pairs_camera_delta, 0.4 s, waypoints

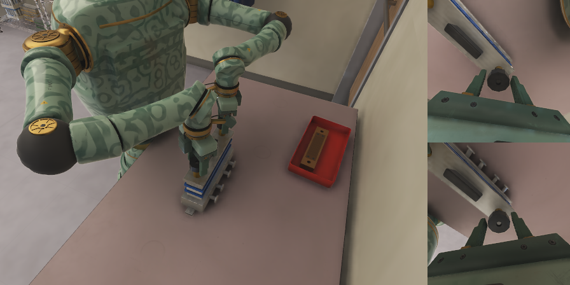R -45 57 741, -4 70 71, 54 62 -57, 53. L 29 -61 865, -5 70 71, -17 -71 68, 54. Base. Camera 752, 5 -70 -72

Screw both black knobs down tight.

R: position x=-1 y=+1 z=+0 rotation rx=+2.2 ry=-35.5 rz=-36.0 | L: position x=+0 y=+0 z=-1 rotation rx=+2.4 ry=-35.2 rz=-36.4 | base forward=+0 left=+0 turn_left=+0.0
